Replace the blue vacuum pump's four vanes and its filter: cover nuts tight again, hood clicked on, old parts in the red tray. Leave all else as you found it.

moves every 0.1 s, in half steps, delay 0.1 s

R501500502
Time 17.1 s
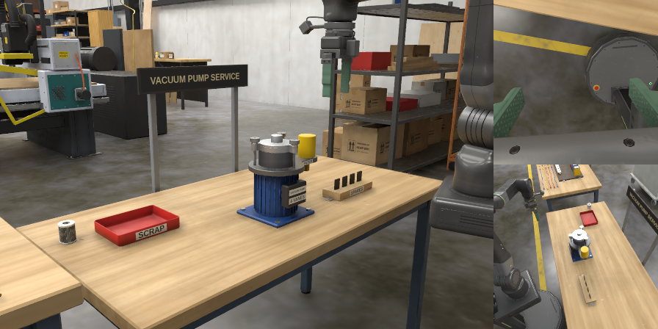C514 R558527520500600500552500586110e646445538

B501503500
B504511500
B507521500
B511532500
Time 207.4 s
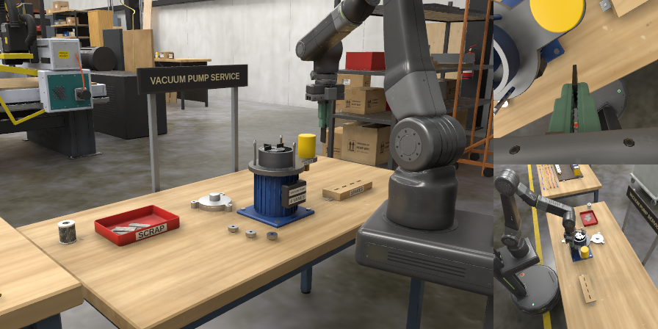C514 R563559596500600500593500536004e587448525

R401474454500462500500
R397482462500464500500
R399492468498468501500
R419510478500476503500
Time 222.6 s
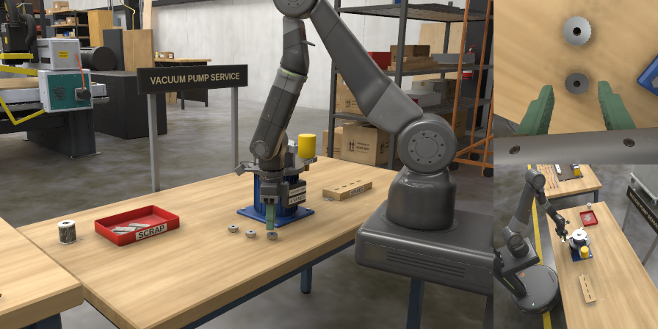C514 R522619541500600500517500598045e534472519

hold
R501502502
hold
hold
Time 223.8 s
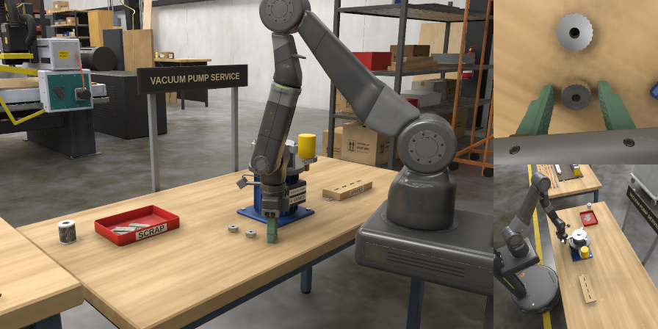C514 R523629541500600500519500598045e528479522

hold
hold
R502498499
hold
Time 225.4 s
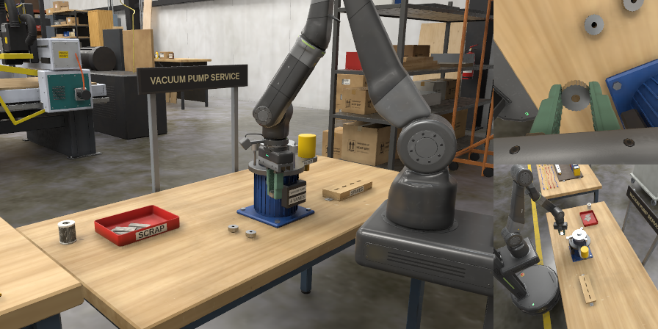C514 R524596544500600500450500587027e556456513

R518408534502412499500
R521412542499412498500
R524416549500412500500
R530422560500412500500
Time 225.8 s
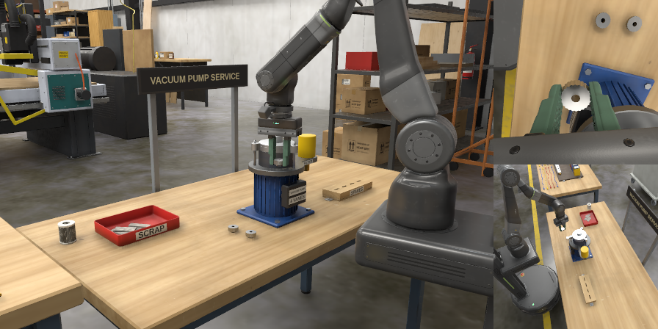C514 R528576552500600500407500538027e573448509

R537432570502414499500
R541450582502422499500
R542470584500430500500
R534498569500444500500
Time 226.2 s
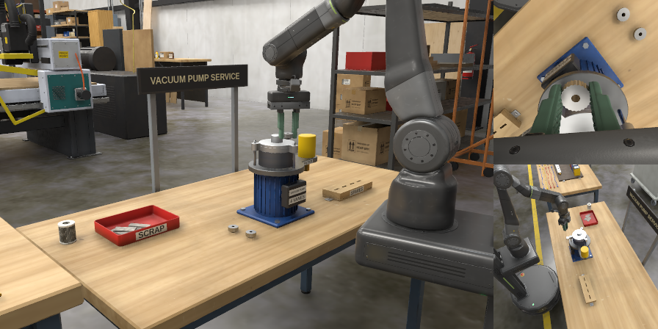C514 R535561567500600500403500476027e582446510

R523522548502462499500
R512532523502480499500
R505530506
R500518497
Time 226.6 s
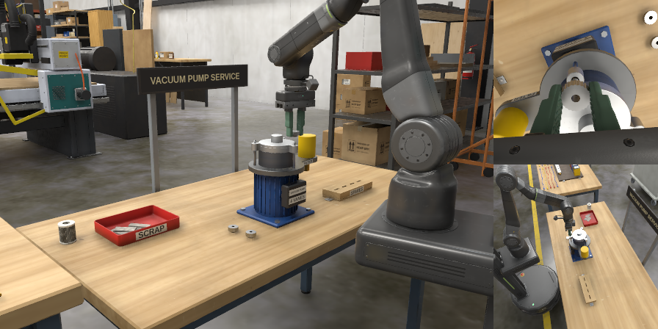C514 R541564578500600500414500449027e580448517

hold
hold
hold
R502502499
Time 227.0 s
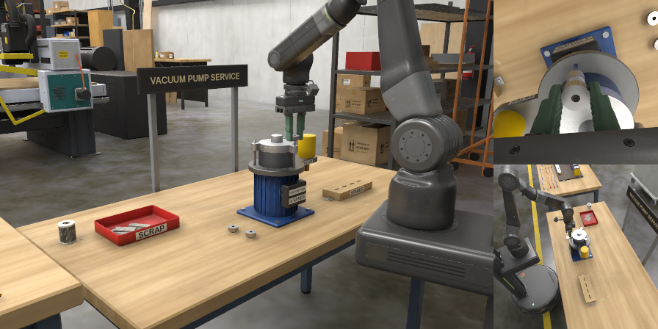C514 R541566578500600500414500448027e579448518

R502506499
R502508499500506500500
R502508499500516500500
R502506499500538500500
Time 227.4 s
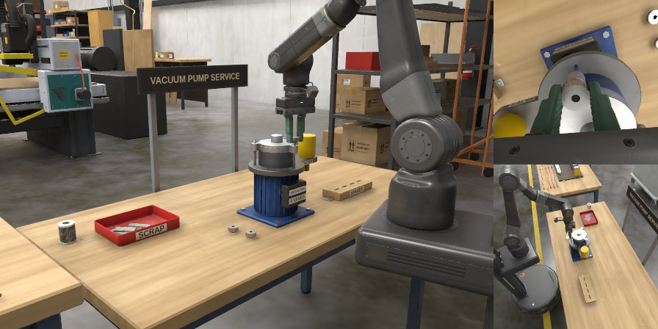C514 R541568578500600500413500451027e578449518

R500504497500564500500
R502502499500586500500
R502504499500600500500
R502504499500604500500
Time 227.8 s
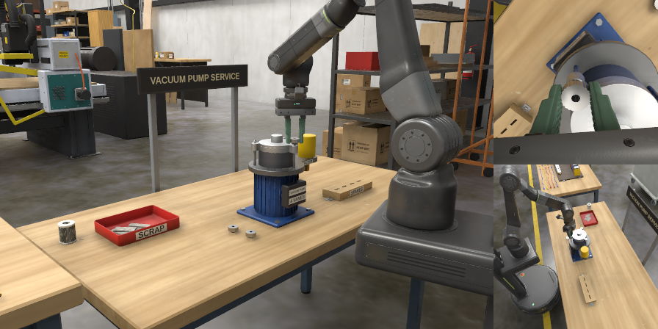C514 R541568578500600500400500501027e577449519

R502504499500604500500
R502504499500606500500
R502504499500606500500
R502504499500604500500
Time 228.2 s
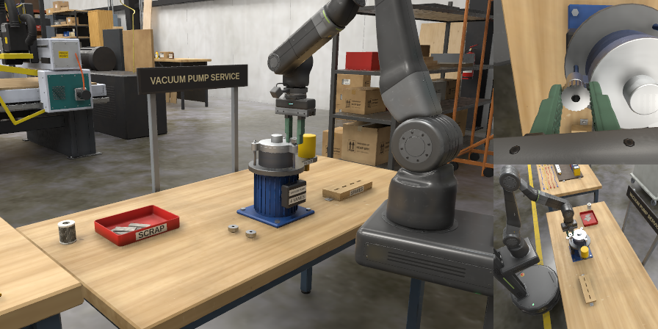C514 R541569578500600500430500571027e577449519

R502504499500604500500
R503504498500606500500
R503504498500606500500
R503504498500604500500
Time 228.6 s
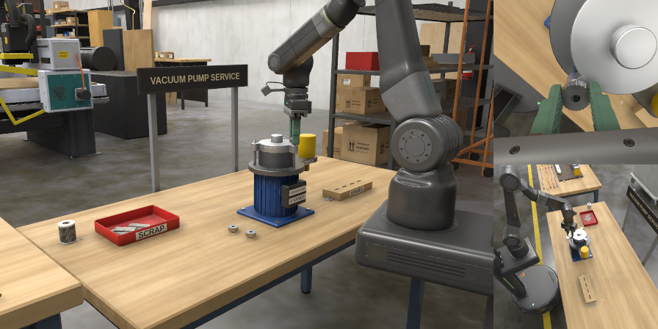C514 R541569578500600500501500600027e577449519

R503504498500604500500
R503504498500604500500
R503504498500604500500
R502504496500606500500
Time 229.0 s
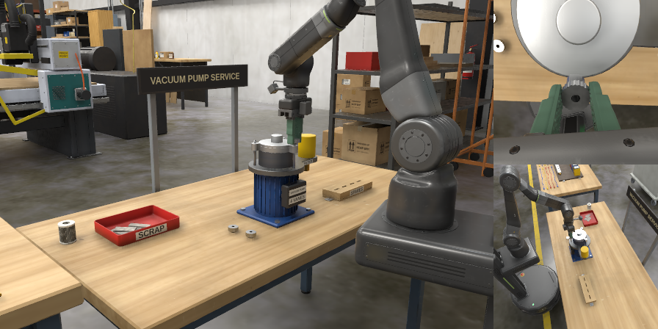C514 R541569578499600500570501571027e578449519

R502504496499606498500
R502504496499604498500
R502504496500604500500
R502504496500606500500
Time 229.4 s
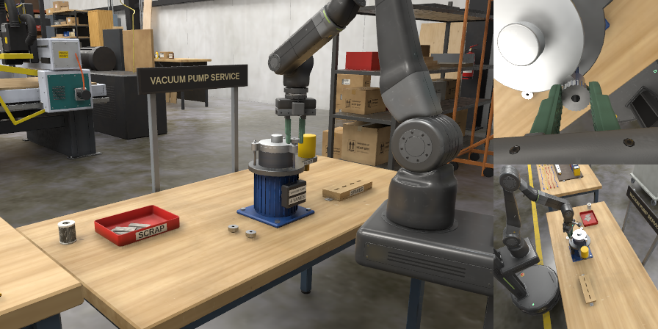C514 R541569578499600500600501501027e578449519

R502504496499606498500
R502504496500604500500
R500504497500604500500
R500504497499604498500
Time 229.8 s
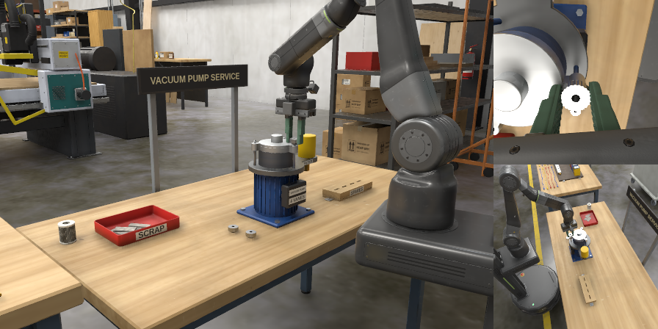C514 R541569578500600500571501430027e578449519

R500504497500604500500
R500504497500604500500
R500504497500606500500
R500504497500606500500
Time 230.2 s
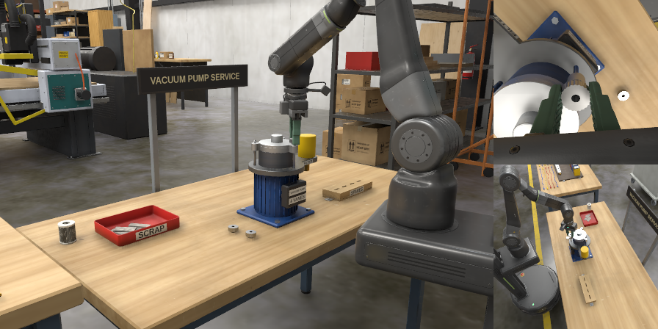C514 R541569578500600500502500400027e577449519

R500504497500598500500
R500504497500560500500
R500504497500522500500
hold
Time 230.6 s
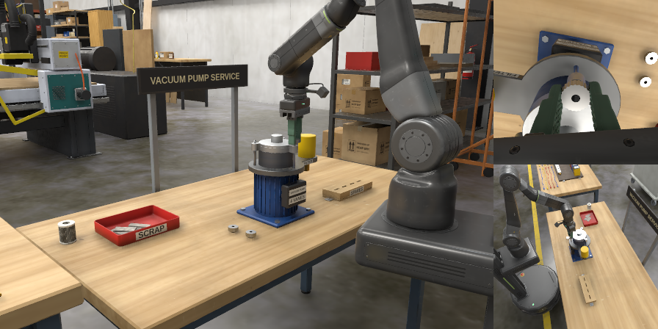C514 R541569578500600500448500415027e577449519

hold
R500498500500500500500
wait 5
R502498499
hold
R502498499500500500510
R502500499
R502502499500502500500
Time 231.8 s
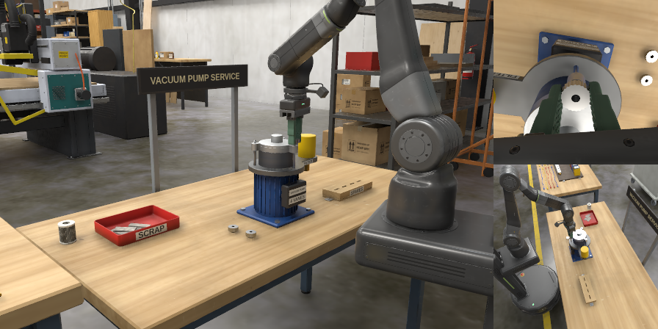C514 R541569578500600500447500415027e577449519

R502504499
R500502497500498500500
R500500497500468500500
R500498497500424500500
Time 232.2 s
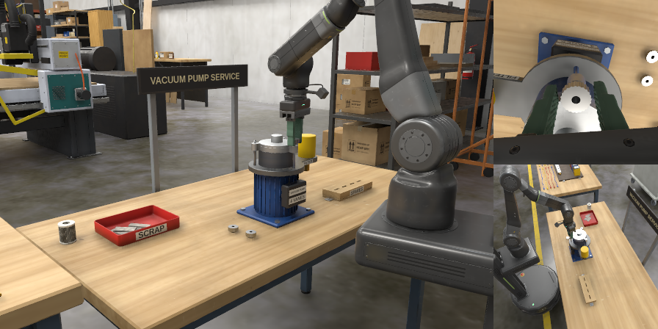C514 R541569578500600500449500414037e577449519

R502498499500398500500
R502498499500390500500
R502498499500390500500
R502498499498390501500
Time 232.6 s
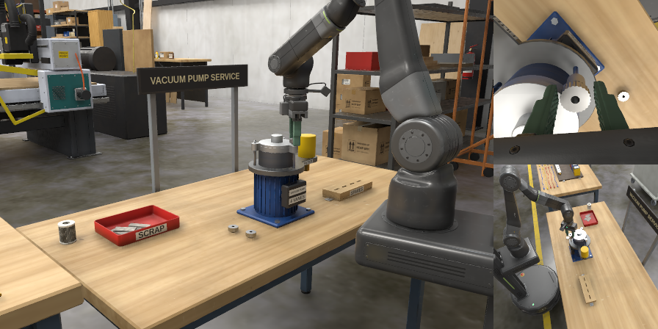C514 R541569578500600500521500402037e577449519

R500498500498388501500
R500500500500388500500
R500500497500390500500
R500498497500390500500
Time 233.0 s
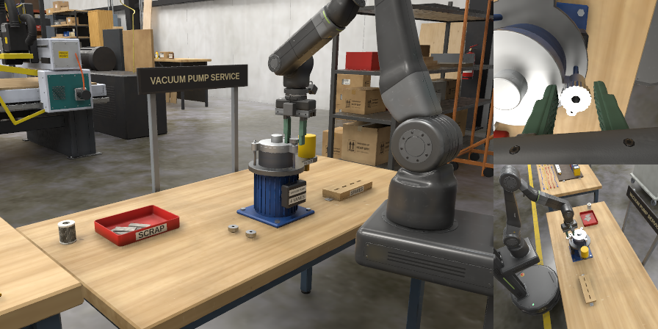C514 R541569578500600500587500450037e577449519

R502498499500390500500
R502498499500388500500
R502498499500388500500
R500498497500390500500
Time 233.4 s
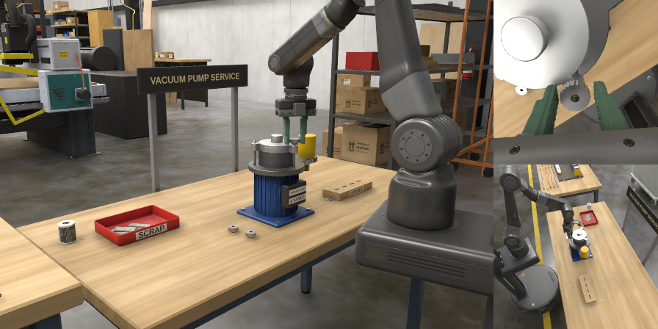C514 R541569578500600500595500530037e577449519

R500500497500390500500
R502500499500388500500
R502498499500388500500
R502498499500390500500
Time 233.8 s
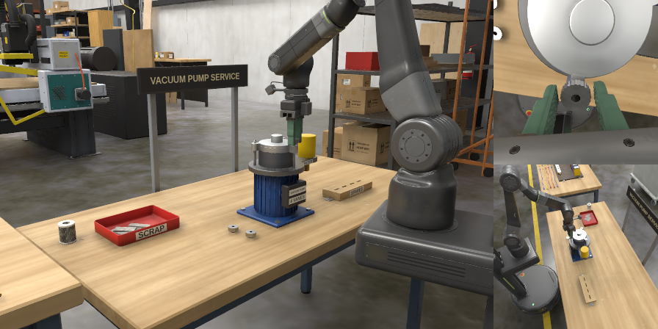C514 R541569578500600500542500591037e577449519

R502498499500390500500
R502498499500390500500
R500498497500390500500
R499498498500388500500
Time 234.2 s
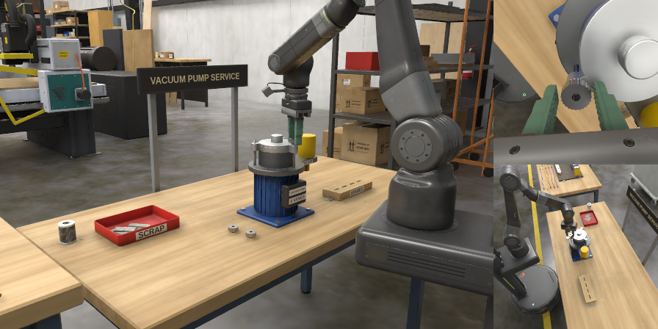C514 R541569578500600500462500592037e577449519

R500500500500388500500
R502500499500390500500
R502498499500390500500
R502498499501388502500
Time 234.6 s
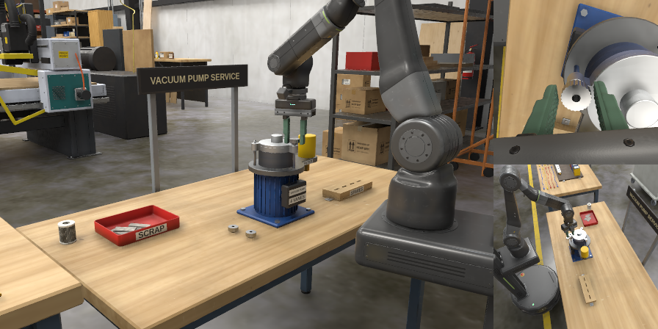C514 R541569578501600500406501534037e577449519

R502498499500388500500
R500498497500390500482
R499498498498420501500
hold
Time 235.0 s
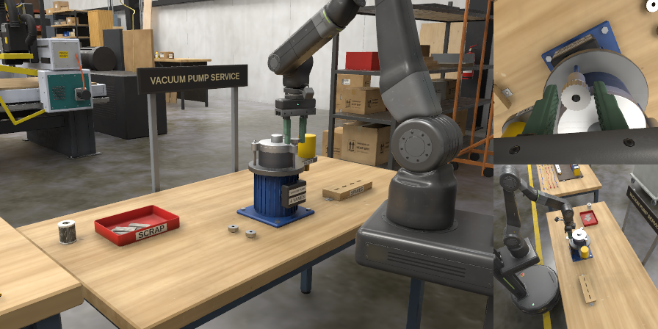C514 R541569578500600500410500456036e577449519

R502500499500522500500
R502500499500574500500
R502500499500602500500
R502500499502610499500
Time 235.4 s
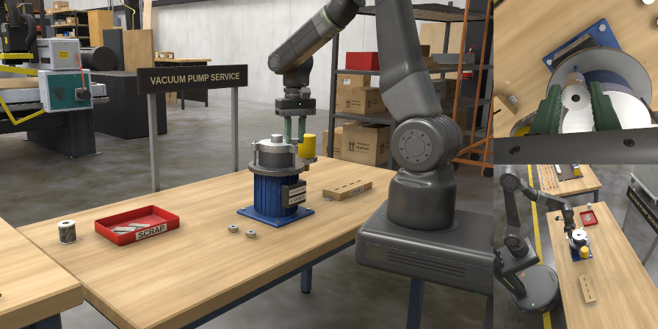C514 R541569578500600500402500482028e578449519

R502500499500610500500
R502500499500612500500
R502500499502612499500
R502500499500610500500
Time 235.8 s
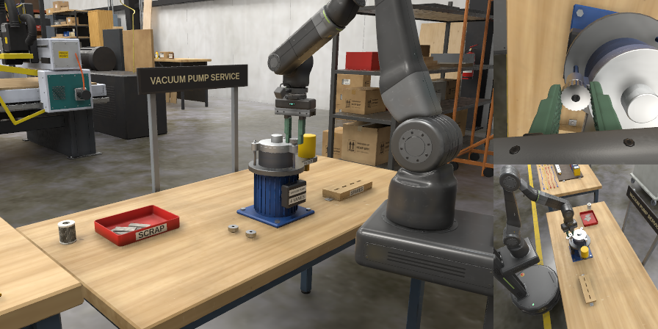C514 R541569578500600500421500561028e578449519

R503500498500610500500
R503500498500610500500
R503500498500610500500
R503500498500612500500
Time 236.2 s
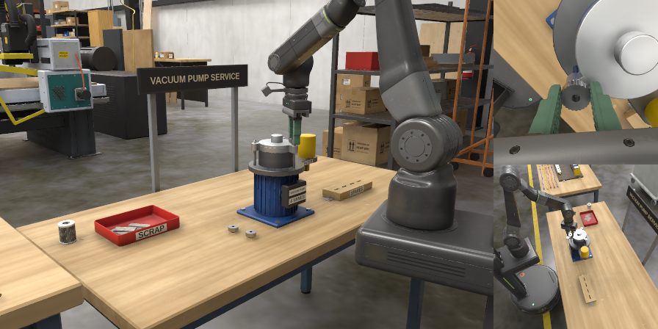C514 R541569578500600500490500600028e578449519

R503500498500612500500
R503500498500610500500
R503500498500610500500
R503500498500610500500
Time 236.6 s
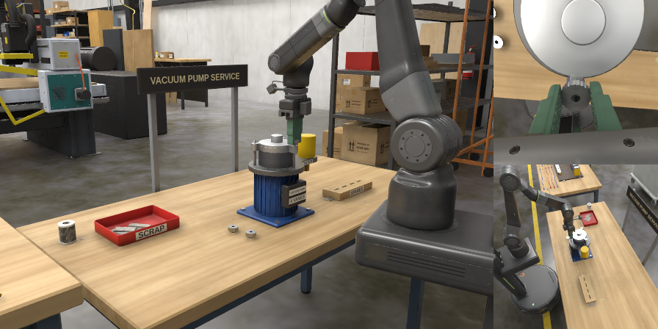C514 R541569578500600500567500574028e578449519

R503500498500610500500
R503500498500612500500
R502500496500612500500
R502500496500610500500
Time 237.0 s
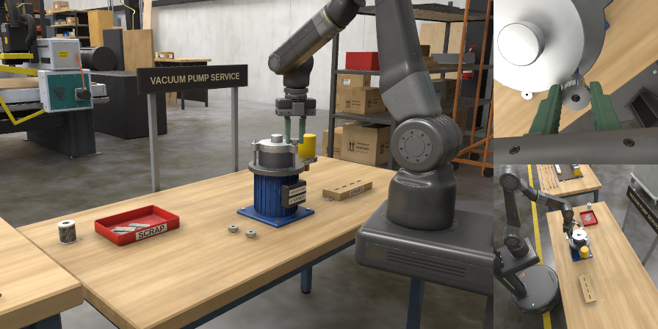C514 R541569578500600500600500501028e578449519

R502500496500610500500
R502500496500610500500
R502500496500610500500
R500500497500610500500
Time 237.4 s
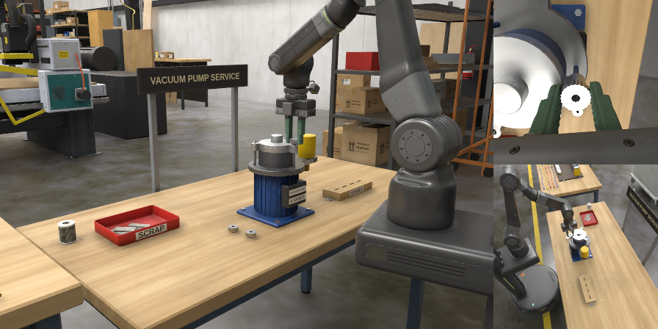C514 R541569578500600500568501427028e578449519

R500500497500612500500
R500500497500612500500
R500500497500610500500
R500500497500610500510
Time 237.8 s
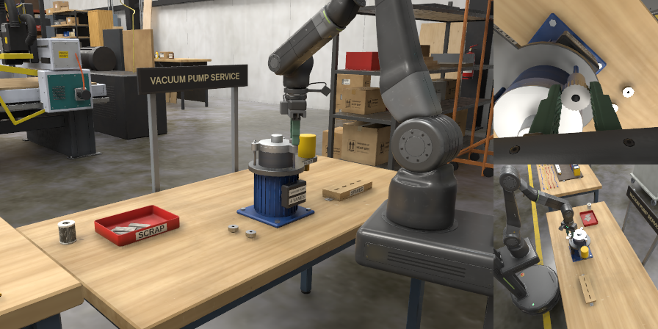C514 R541569578500600500492500400028e577449519

R502500499500582500508
R502500499500538500500
hold
hold
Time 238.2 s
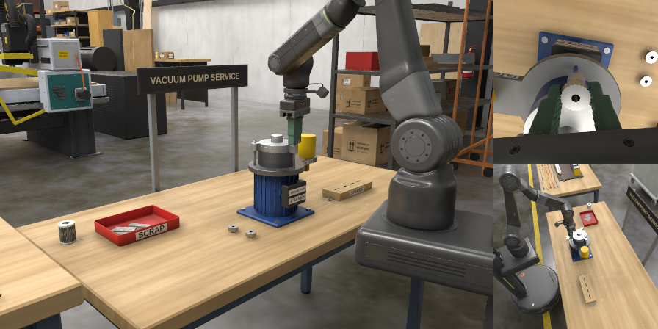C514 R541569578500600500447500415032e577449519

hold
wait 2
R500498497500454500500
R500498497500408500500
R502500499500390500500
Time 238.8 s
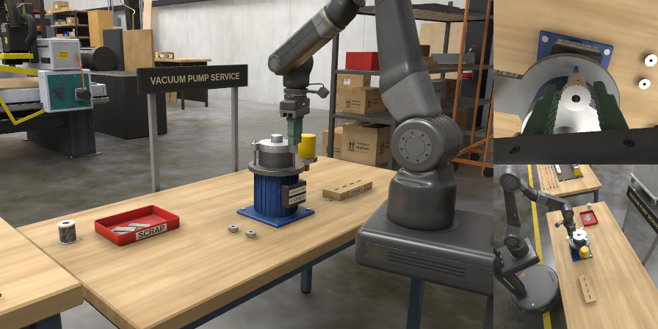C514 R541569578500600500459500409036e577449519

R500500500500390500500
R500500500500390500500
R500498497500388500500
R502498499498388501500
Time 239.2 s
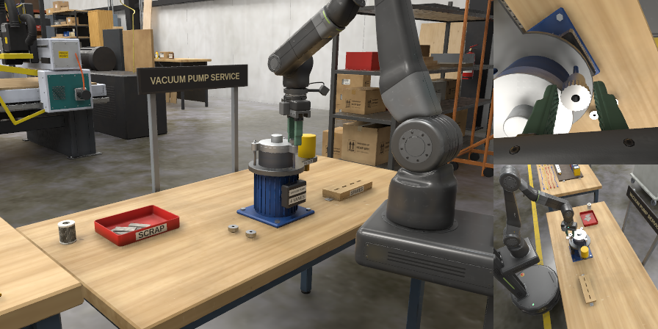C514 R541569578500600500539500408036e577449519

R502498499498390501500
R502500499500390500500
R500500497500388500500
R500498497500388500500
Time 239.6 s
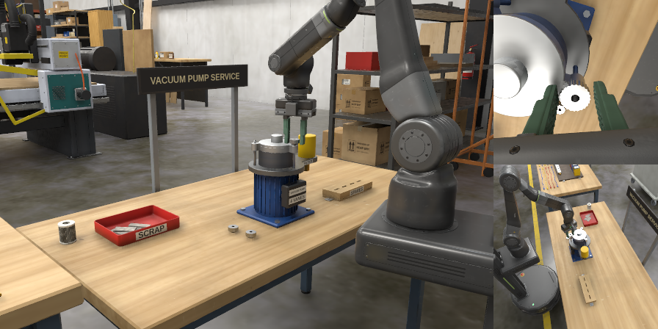C514 R541569578500600500594500467036e577449519

R502498499500390500500
R502498499500390500500
R502500499500390500500
R502500499500388500500
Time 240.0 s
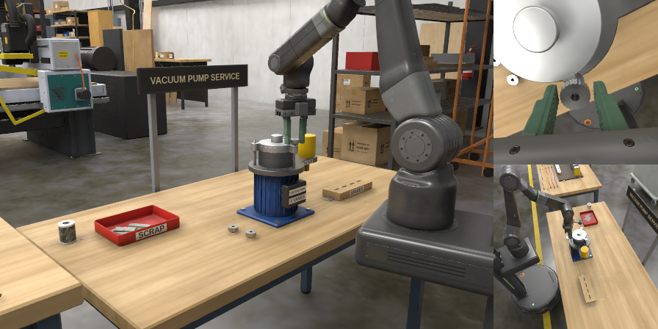C514 R541569578500600500588500547036e577449519

R502500499500388500500
R500498500500390500500
R500498497500390500500
R500498497500388500500
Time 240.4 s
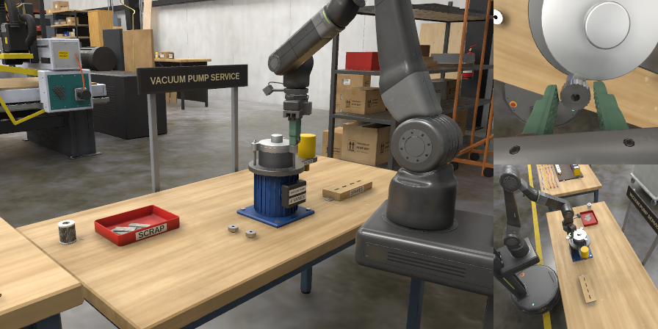C514 R541569578500600500524500597036e577449519

R502500499500388500500
R500500500500390500500
R502500499500390500500
R500498497501390502500
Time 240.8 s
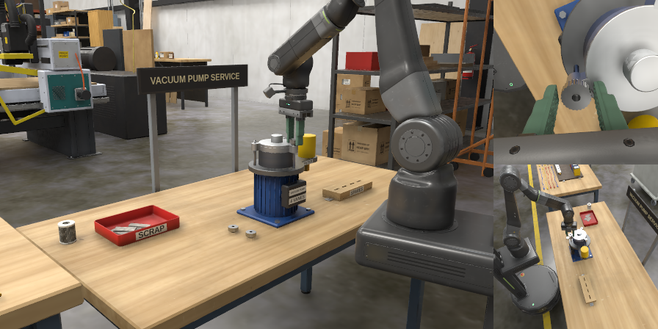C514 R541569578501600500445501583036e577449519

R500498497501390502500
R502498499500388500500
R502500499500388500500
R502500499500390500500
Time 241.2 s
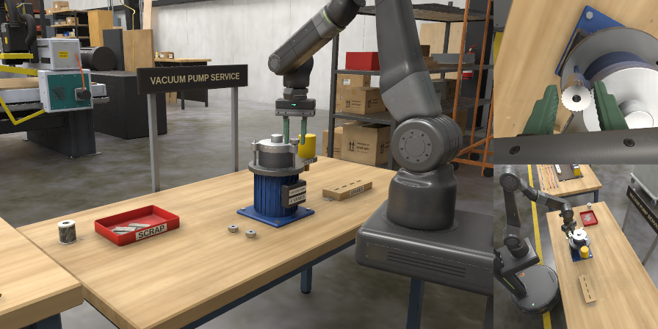C514 R541569578500600500401500515036e577449519

R502498499500398500482
R500498500500436500500
R500498500500488500500
R500500497500546500500
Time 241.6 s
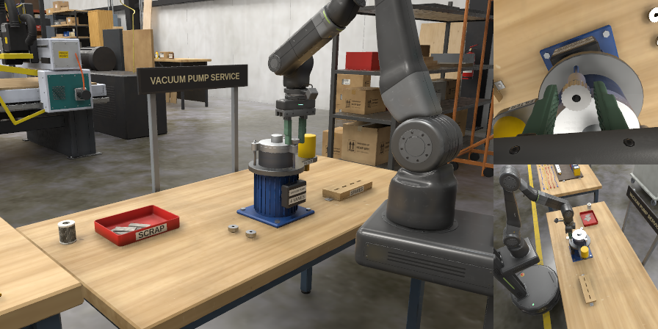C514 R541569578500600500414500449036e577449519

R500500497500588500500
R502500499500606500500
R503500498500610500500
R502500499500610500500
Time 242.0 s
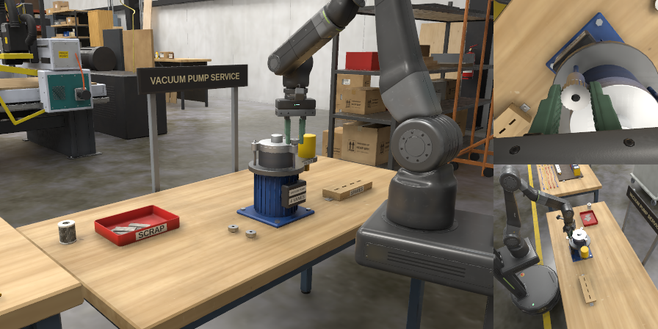C514 R541569578500600500400500501028e577449519

R502500499500612500500
R502500499500612500500
R502500499500610500500
R502500499500610500500
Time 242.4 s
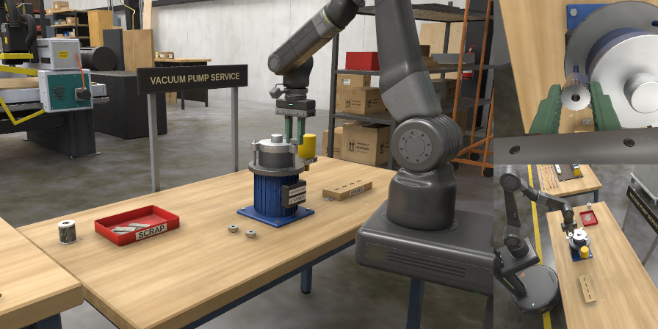C514 R541569578500600500433500574028e577449519

R502500499500610500500
R502500499500610500500
R502500499500612500500
R502500499500612500500
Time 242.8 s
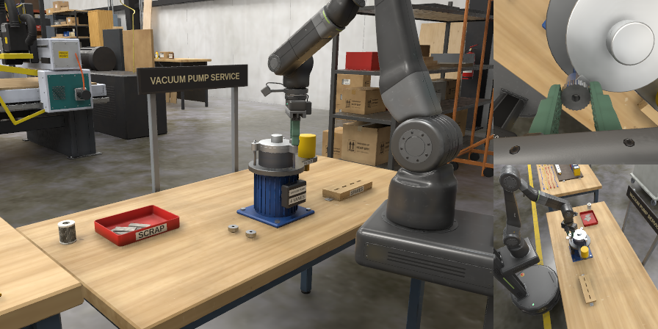C514 R541569578500600500509500600028e577449519

R502500499500610500500
R502500499500610500500
R502500499500610500500
R502500499500610500500
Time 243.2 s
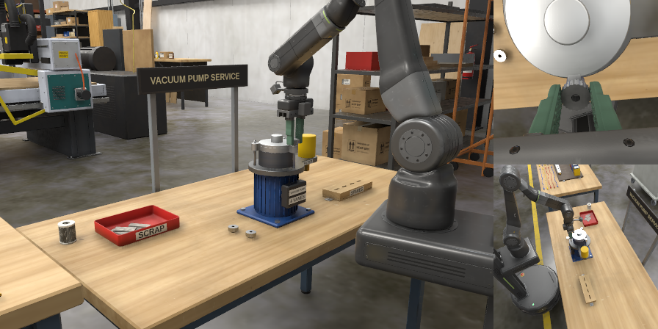C514 R541569578500600500579500561028e577449519

R502500499500612500500
R502500499500612500500
R502500499500610500500
R502500499500610500500
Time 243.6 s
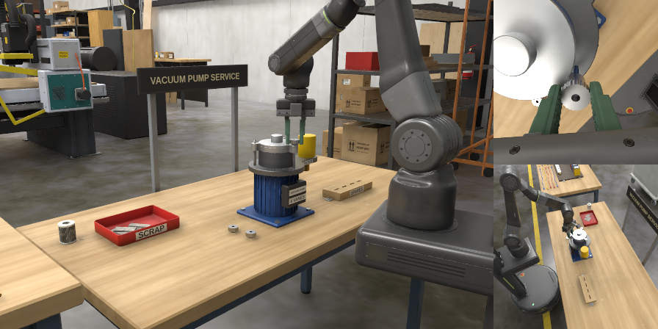C514 R541569578500600500598500482028e577449519

R502500499500610500500
R502500499500610500500
R502500499500612500500
R502500499500612500500
